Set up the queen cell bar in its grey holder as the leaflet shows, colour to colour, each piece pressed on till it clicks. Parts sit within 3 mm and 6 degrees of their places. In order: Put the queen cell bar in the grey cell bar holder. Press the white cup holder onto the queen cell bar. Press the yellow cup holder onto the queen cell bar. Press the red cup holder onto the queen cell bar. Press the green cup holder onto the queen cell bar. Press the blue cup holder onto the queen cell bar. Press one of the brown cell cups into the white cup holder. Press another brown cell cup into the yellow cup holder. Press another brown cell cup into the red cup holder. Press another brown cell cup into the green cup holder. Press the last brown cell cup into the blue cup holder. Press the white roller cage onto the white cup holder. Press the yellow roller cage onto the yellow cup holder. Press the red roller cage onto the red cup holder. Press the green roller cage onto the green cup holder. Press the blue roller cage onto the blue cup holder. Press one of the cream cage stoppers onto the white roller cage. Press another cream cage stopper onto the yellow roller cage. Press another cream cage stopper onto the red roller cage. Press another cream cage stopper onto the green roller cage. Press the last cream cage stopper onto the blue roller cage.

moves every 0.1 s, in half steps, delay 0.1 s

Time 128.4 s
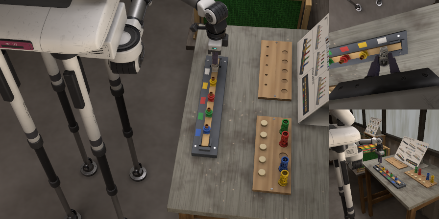C551 R524844586500600500516500599024e460797648

hold
hold
hold
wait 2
R500484500
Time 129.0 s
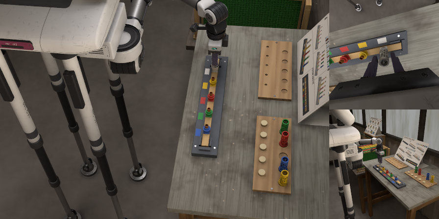C551 R524845585500600500516500599037e460797648

R500466500
R502452499
R505448491
R513458467
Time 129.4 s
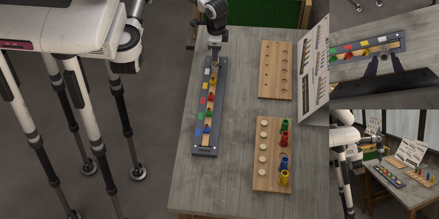C551 R525836585500600500516500599037e461793647

R524472440
R533484416e580462466
R538492402
R539496398
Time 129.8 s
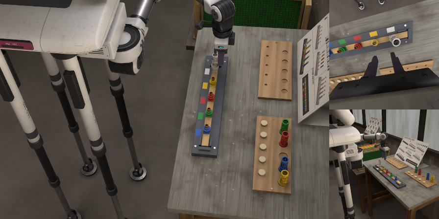C551 R530831571500600500516500599037e472787643

R541498397
R540500395
R540500395
R540500395
